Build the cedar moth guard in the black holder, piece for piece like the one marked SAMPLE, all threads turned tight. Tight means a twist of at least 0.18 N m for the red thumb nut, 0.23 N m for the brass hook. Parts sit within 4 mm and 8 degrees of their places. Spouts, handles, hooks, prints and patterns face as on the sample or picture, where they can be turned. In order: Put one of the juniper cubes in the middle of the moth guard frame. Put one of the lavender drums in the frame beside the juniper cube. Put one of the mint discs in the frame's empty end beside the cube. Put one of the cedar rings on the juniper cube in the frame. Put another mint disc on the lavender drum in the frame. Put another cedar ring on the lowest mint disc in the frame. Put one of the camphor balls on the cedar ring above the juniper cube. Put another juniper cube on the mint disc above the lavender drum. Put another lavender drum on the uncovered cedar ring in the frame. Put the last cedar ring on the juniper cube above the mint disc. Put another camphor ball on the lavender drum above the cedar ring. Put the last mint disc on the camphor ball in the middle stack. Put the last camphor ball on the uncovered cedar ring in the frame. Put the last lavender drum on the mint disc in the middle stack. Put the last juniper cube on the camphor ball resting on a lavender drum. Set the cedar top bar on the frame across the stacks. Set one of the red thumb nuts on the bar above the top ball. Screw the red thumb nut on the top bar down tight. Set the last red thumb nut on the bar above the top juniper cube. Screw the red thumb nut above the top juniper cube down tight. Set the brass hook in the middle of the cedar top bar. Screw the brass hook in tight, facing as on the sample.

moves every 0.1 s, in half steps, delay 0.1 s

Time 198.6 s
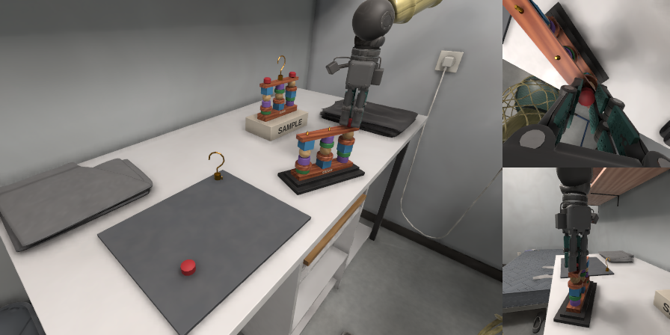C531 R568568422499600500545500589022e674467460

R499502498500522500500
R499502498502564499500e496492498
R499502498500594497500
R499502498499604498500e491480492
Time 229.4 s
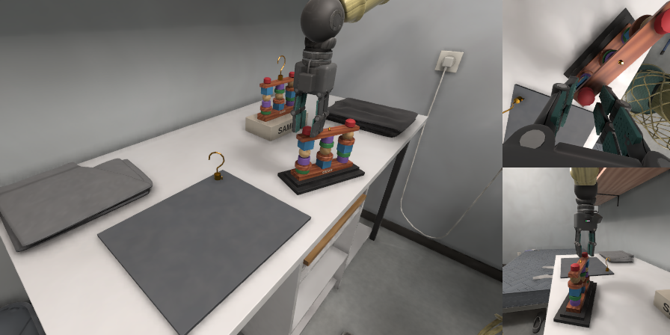C531 R536568407500600500589500455037e636467457

R500500500500398500500
R502500499500396500500e505520509
R500498497500396500500
R499498498500396500500e502522509
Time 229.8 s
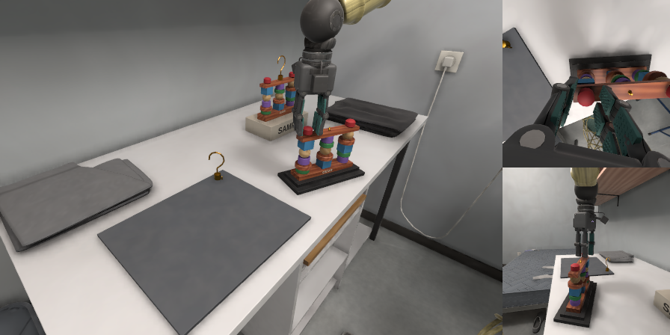C531 R536568406500600500595500530037e637471459

R500500500500396500500
R500500500500396500500e505522509
R499500498500396500500
R499500498500396500500e504518507
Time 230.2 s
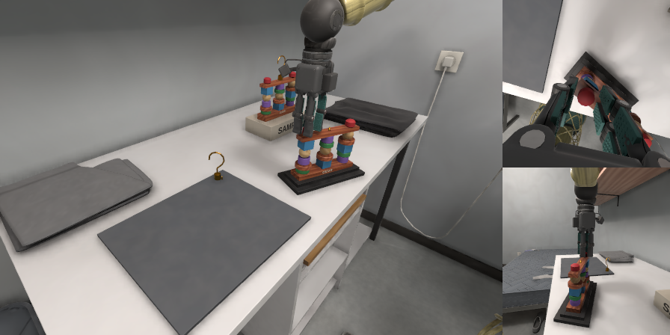C531 R536568407500600500547500588037e638475461

R499498498498396501500
R502500499498396501500e505516506
R500500500500396500500e504518507
R500500500500396500500
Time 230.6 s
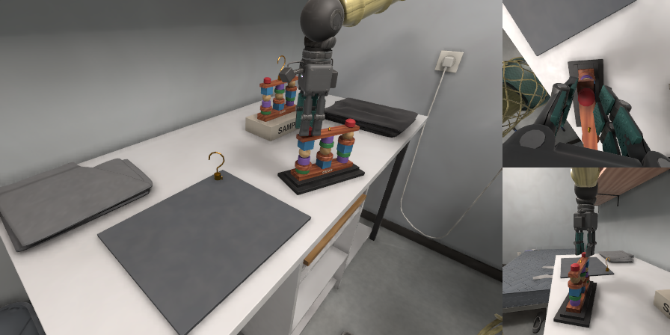C531 R536568406499600500482500598037e638478462

R499498498500396500500e501514504
R500500497500396500500
R500500500500396500500e501516504
R500498500500396500500
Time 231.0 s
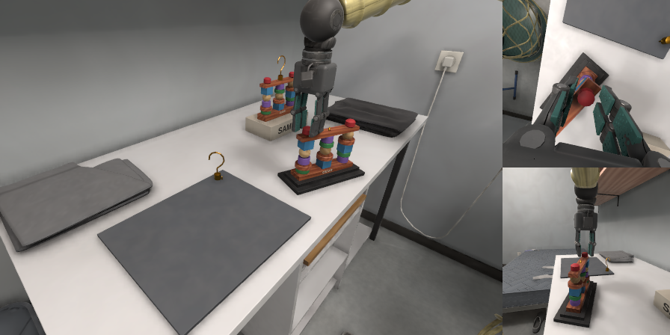C531 R536568406500600500413500549037e639482463

R502500499500396500500e501514504
R500500497498396501500
R499500498498398501500e500514503
R500500500500396500500
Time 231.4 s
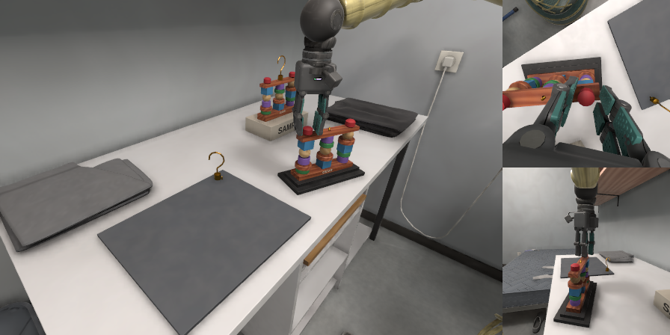C531 R536568406500600500403500474037e639484464

R500500500500396500500e501516504
R500498500500396500500
R500500500500396500500e504512505
R499498498498396501500
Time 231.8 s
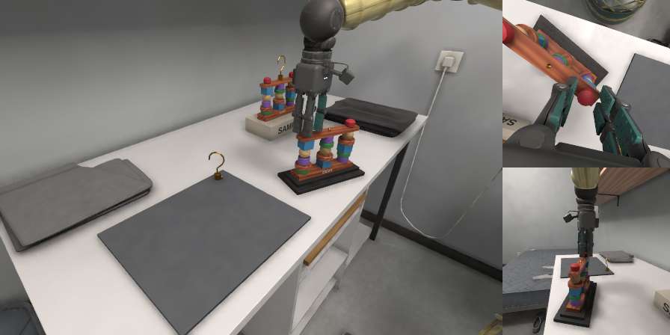C531 R536568407500600500449500414037e639487464

R500500497498396501500e503512503
R500500500500398500500
R500500500500424500500e498510501
R499498498500464500500
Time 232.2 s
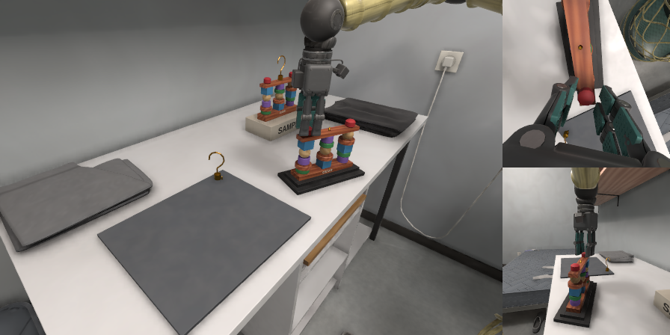C531 R536568407500600500521500402037e639489465

hold
R500500497500500500476
hold
R500500500
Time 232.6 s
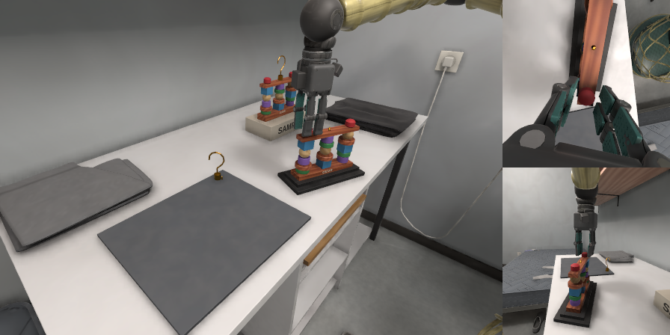C531 R536568406500600500530500404024e639489465

hold
hold
R499498498500528500500
R499500498500570500500e497492497
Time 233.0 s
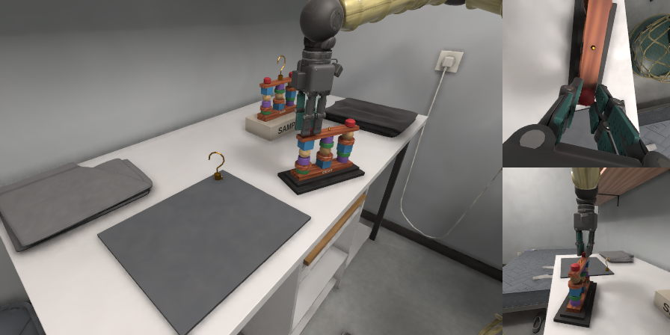C531 R536568407500600500527500404023e639489465

R499500498502596499500
R499500498502602499500e499492498
R500500500502602499500
R502500499502604499500e499494498
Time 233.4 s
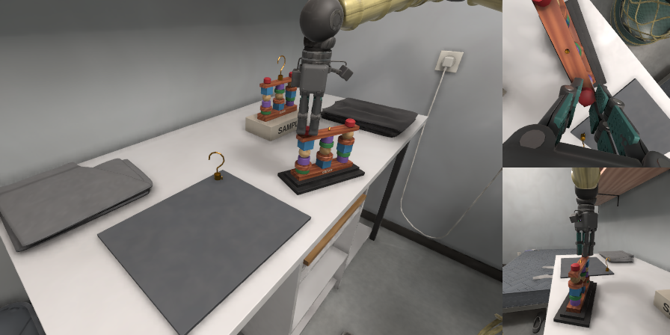C531 R536568407500600500459500409022e639486464

R500500497502604499500
R499500498502604499500e497488497
R499500498502602499500
R500500500502604499500e497488497
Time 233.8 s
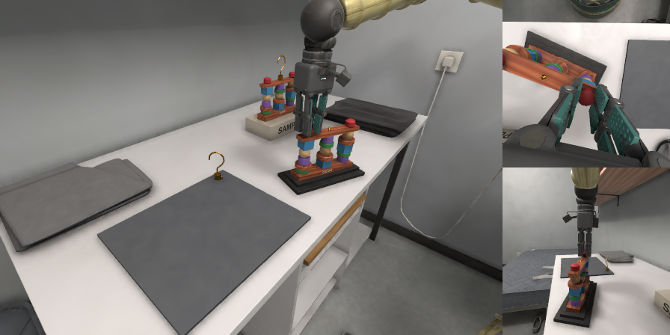C531 R536568406500600500411500454022e639485464

R500500500502604499500
R500500500502604499500e496488495
R499500498500604497500
R499500498500604497500e497488497
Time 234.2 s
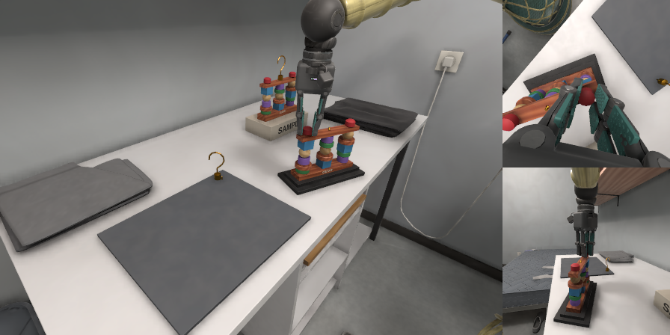C531 R536568407499600500404499529022e639482463

R500500497500604497500
R500500497500604497500e497488497
R500500497500604497500
R499500498499604498500e496488495
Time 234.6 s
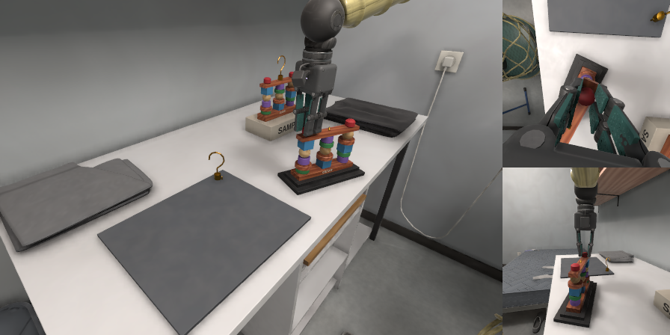C531 R536568407500600500461500592022e638478462

R499500498500604500500
R499500498500604500500e499488496
R499500498500604500500
R499500498500604500500e496488495
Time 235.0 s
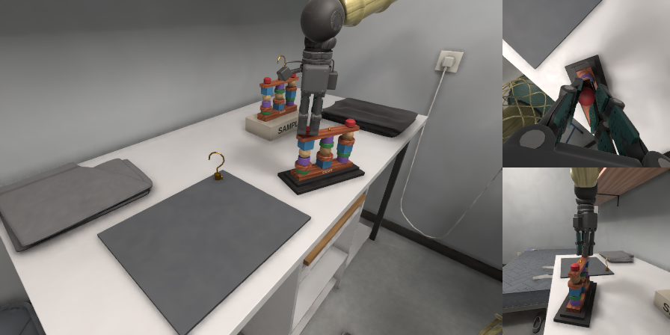C531 R536568407500600500536500593022e638475461

R499500498500604500500
R499500498500604500500e498484494
R499500498500604500500
R499500498500604500500e496484493
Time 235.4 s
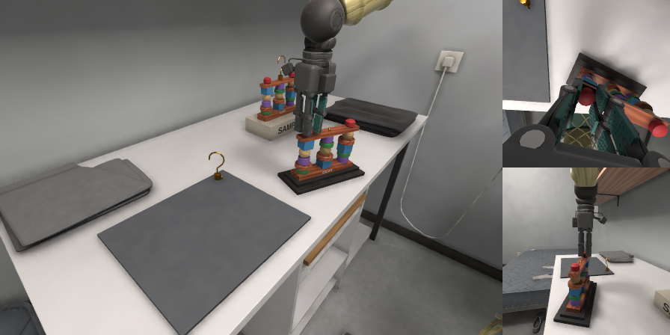C531 R536568407500600500591500541022e637471459

R499500498499604498500
R499500498499604498500e495482491
R500500497502604499500e495482491
R500500497502592499500
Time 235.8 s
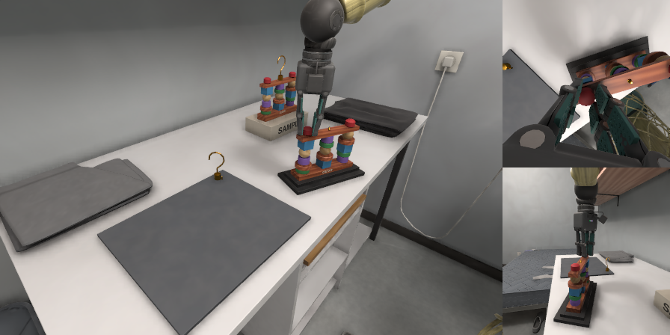C531 R536568407500600500594500466022e636467457

R499500498499552498500
hold
hold
R502500499500500500514
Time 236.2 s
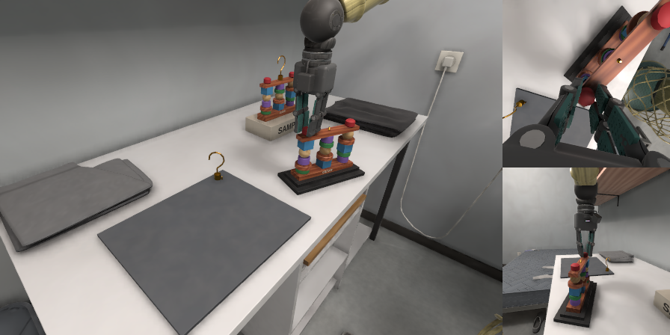C531 R536568407500600500578500437022e636465456

hold
R499500498
hold
R500500500499498498500
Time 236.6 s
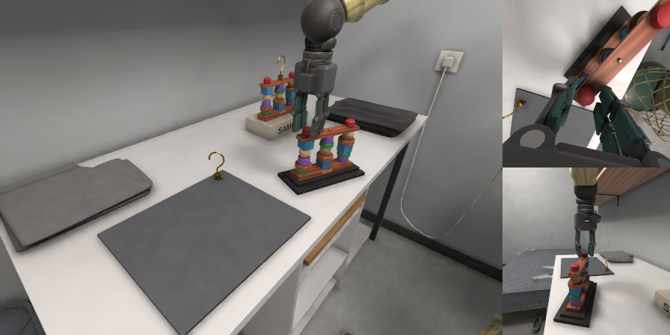C531 R536568406500600500578500437037e636465456

R502500499500470500500e502512506
R502500499500428500500
R500500500500402500500e503522510
R497498500500398500500
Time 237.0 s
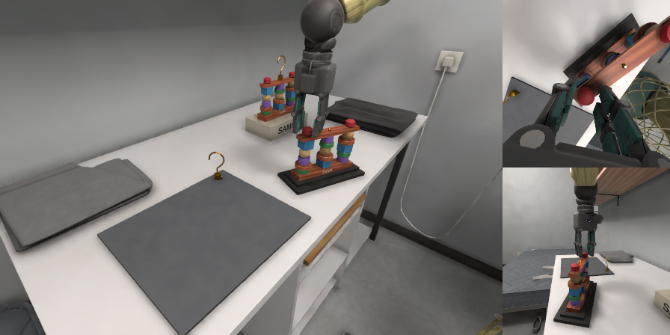C531 R536568406500600500591500459037e636467457

R499500498500396500500e503524510
R499500498498396501500
R502500499498396501500e505522509
R500498500500398500500
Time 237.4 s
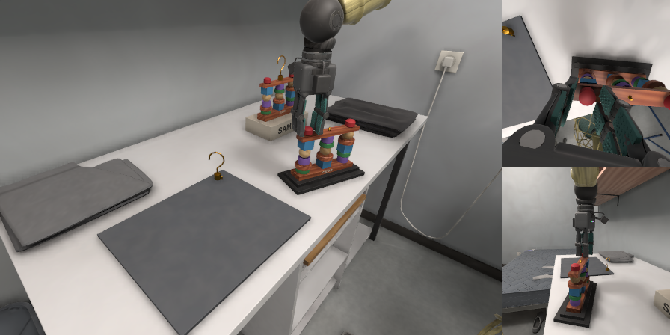C531 R536568407500600500590500543037e637473460

R500500500500396500500e501520507
R499500498500396500500
R502500499500396500500e504520507
R502498499500396500500
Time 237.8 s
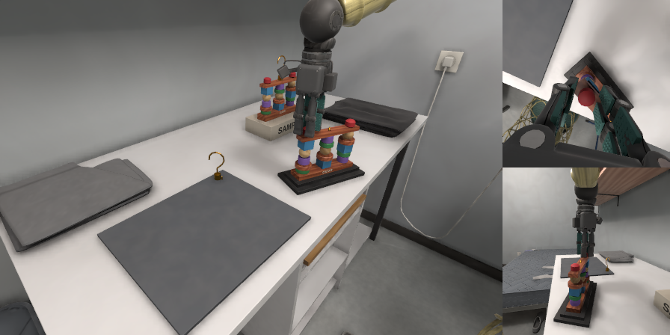C531 R536568407500600500535500594037e638476461

R499500498498398501500e502518506
R499500498498396501500
R500500500500396500500e502516506
R500498500500396500500
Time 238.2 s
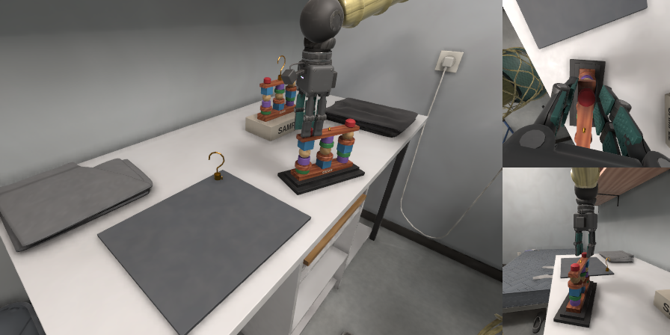C531 R536568406500600500469500595037e638479462

R500500500500396500500e501516504
R499500498500396500500
R500500497500396500500e502516506
R502498499498396501500
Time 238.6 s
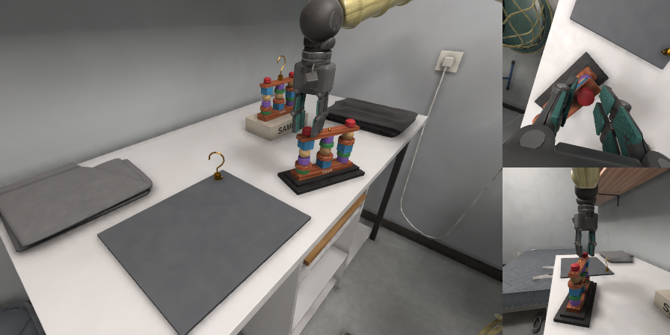C531 R536568407500600500407500537037e638482463

R500500500498396501500e504514505
R500500500500396500500
R499500498500396500500e501514504
R499498498500398500500
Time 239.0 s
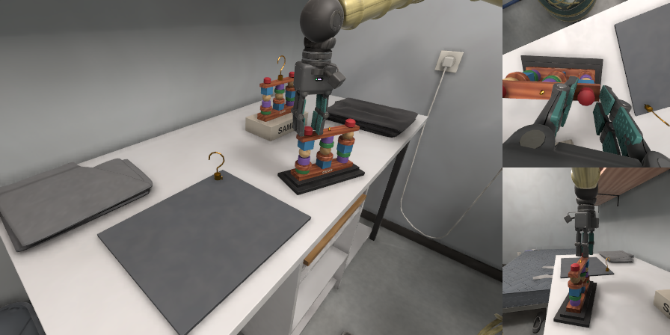C531 R536568407500600500405500470037e639484464

R500500500498396501500e503514503
R500500500498396501500
R502500499500398500500e503510503
R500498497500396500500
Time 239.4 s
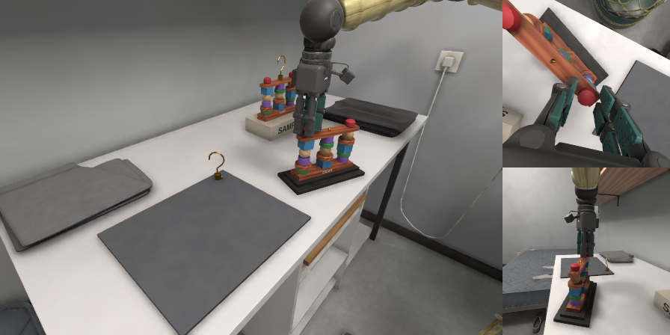C531 R536568407500600500461500408037e639487464

R499500498500396500500e501514504
R500500500500412500500
R500500500500452500500
hold
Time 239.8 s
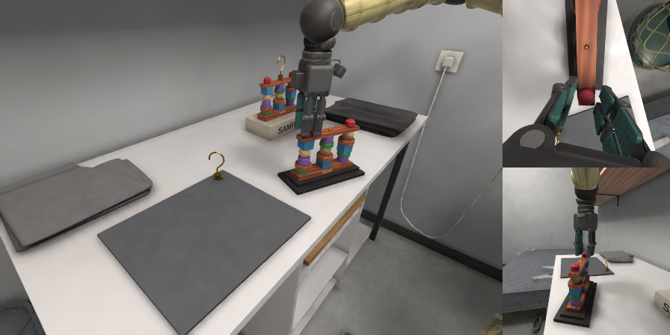C531 R536568407500600500527500404037e639489465

R500498497500498500500
R500500497500500500476
R500500500
hold
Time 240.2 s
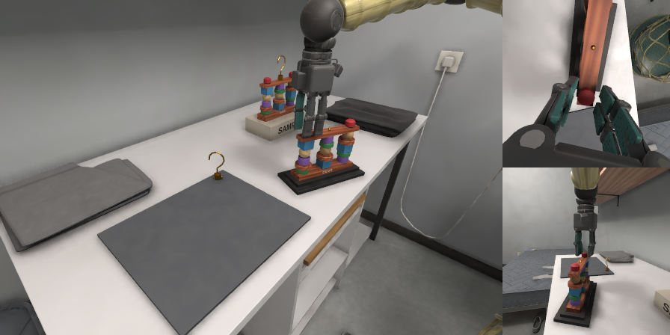C531 R536568406500600500529500404032e639489465

hold
hold
hold
R499498498500516500500
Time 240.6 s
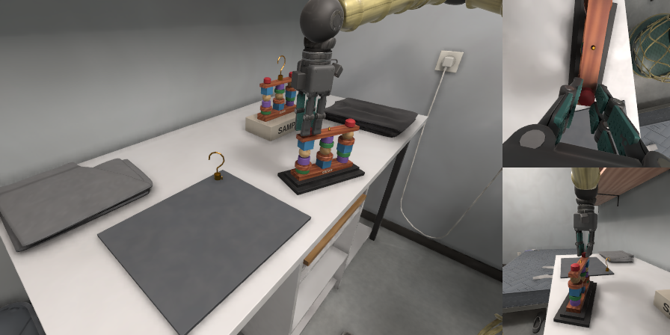C531 R536568407500600500529500404023e639489465

R499498498500556500500e500498500
R500498497500588500500
R500498497500602500500e500490497
R500500497500604500500e500492497
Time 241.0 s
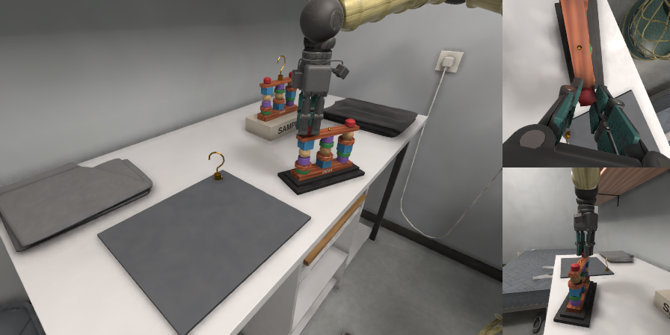C531 R536568407500600500484500401023e639487465

R499500498500604500500
R500500500500604500500e497492497
R500500500500604500500
R500500500502604499500e499492498
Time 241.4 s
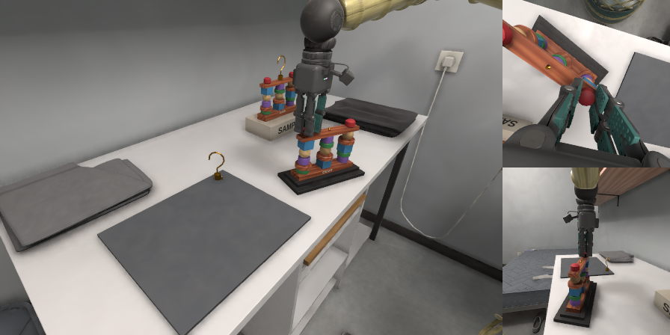C531 R536568407500600500419500441023e639485464

R499500498502604499500
R499500498502604499500e497490497
R499500498502604499500
R499500498500604500500e496488495
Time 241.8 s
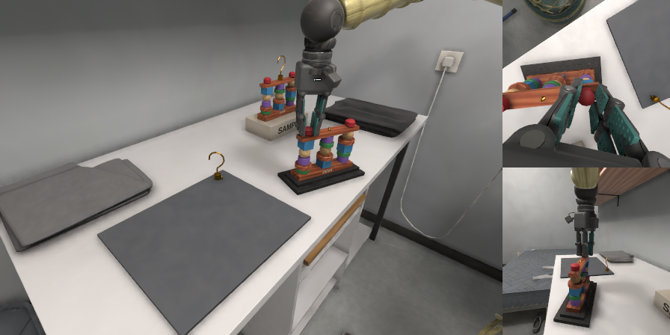C531 R536568407500600500401500514023e639483463

R499500498500604500500
R499500498500604500500e497490497
R499500498500604500500
R499500498499604498500e496488495
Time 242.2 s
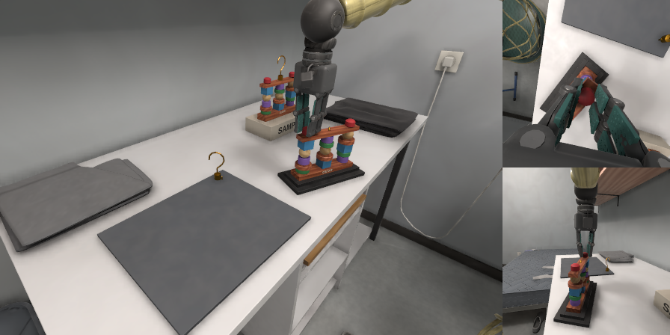C531 R536568407499600500432500573023e639481463

R499500498500604497500e496488495
R500500497502604499500
R499500498500604500500e498486494
R499500498500604500500
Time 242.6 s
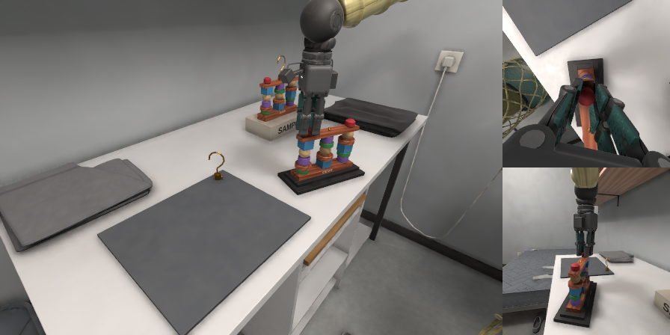C531 R536568406500600500512500599023e638477461

R499500498500602500500e496486495
R499500498500604500500
R499500498500604500500e498486494
R499500498502604499500
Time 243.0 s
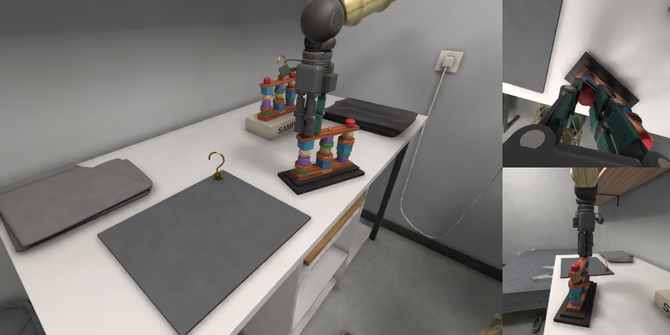C531 R536568407500600500572500570023e638474460

R499500498502604499500e493484492
R499500498500604500500
R502500499500604500500e495482491
R502500499499604498500e495482491
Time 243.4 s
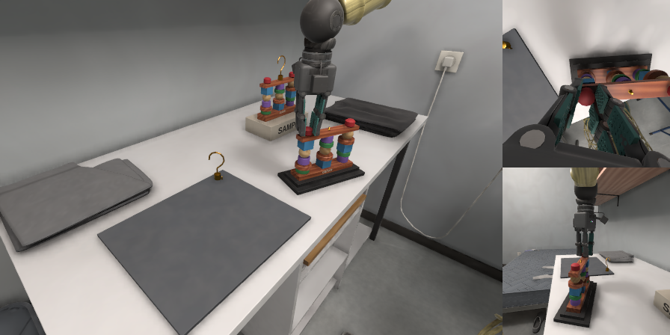C531 R536568407499600500600501490023e637469458

R499500498500600497500e492482491
R499500498500566497500
hold
hold
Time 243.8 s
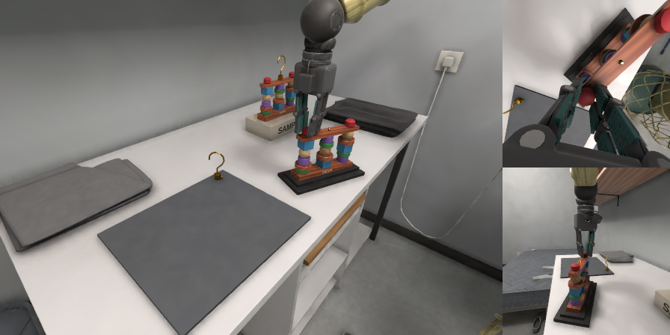C531 R536568407500600500578500437023e636466457

hold
R500500497500500500514
hold
R499500498
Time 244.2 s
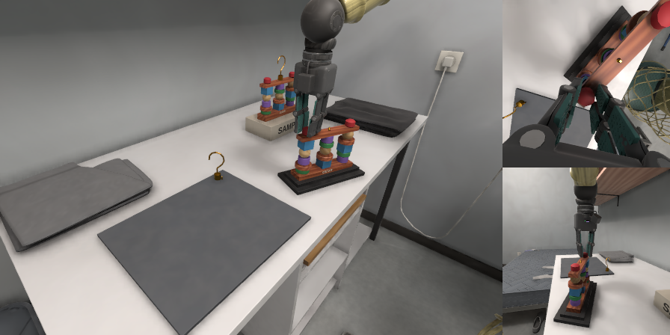C531 R536568406499600500578501437038e636466457

hold
R500500500499480498500
R500500500500440500500e504516507
R500500500500408500500
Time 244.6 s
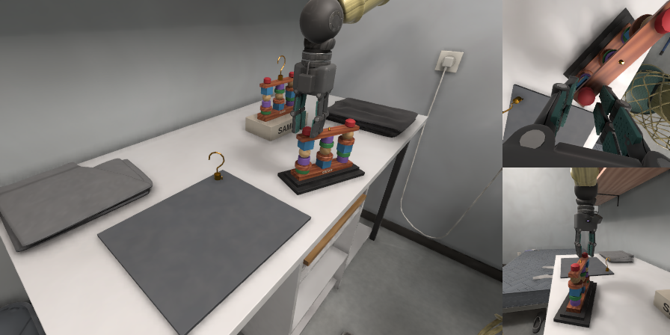C531 R536568406500600500585500447037e636466457

R500500500500396500500e508522512
R502498499500396500500
R500500497498396501500e505522509
R499500498500396500500e503524510
